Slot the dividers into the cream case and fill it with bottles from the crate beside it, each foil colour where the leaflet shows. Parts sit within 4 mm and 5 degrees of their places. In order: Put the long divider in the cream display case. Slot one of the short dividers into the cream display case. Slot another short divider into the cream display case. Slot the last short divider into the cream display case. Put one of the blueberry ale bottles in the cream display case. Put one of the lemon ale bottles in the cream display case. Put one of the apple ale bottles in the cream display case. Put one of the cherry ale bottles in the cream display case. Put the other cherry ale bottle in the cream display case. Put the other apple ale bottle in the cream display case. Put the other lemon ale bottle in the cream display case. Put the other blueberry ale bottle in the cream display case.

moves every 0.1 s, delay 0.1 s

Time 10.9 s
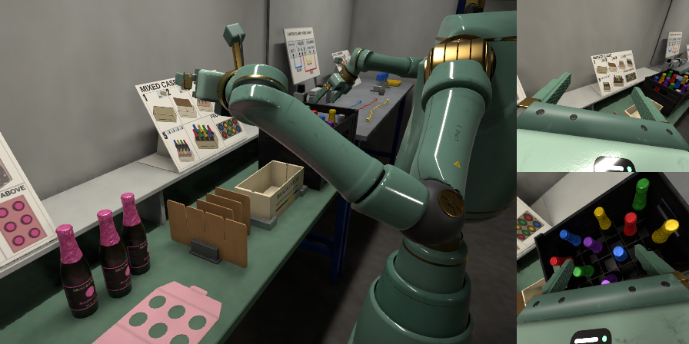C524 R568576597449577538570512570110e666545592 L479529418456507590588521542110e563563354

R510499509506500494500
R508498507504500496500
R505499504502500497500
hold
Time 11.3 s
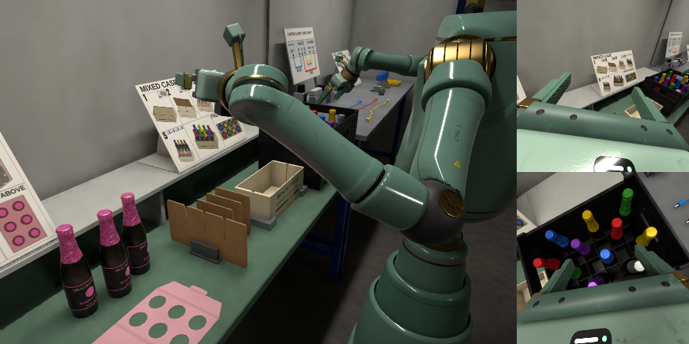C524 R572576600455578544571501571110e666543592 L479529418456507590588521542110e563563354

hold
hold
L500501502500500499500
L500504506499501497500
L499509513498501495500e494498502
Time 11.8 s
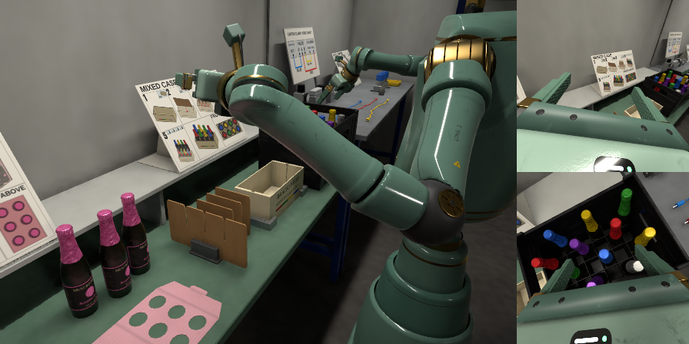C524 R572576600456578544571500571110e666543593 L478529418456507590588521542110e563563354

L499514521496502492500e491499504
L499519527495502489500e488496505
L500524531493502486500e486494505
L501528533491501484500e484492505
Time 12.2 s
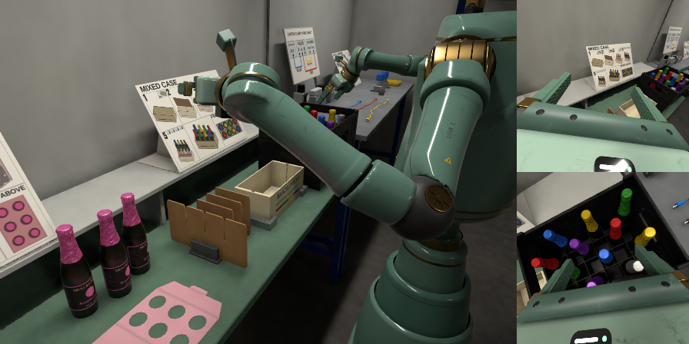C524 R572576600456578544571500571110e666543592 L478535427460517590591512539110e559562355

L502533534489499483500e483491505
L503536532488497483500e483489505
L505538528487495484500e483487505
L505539523485493485500
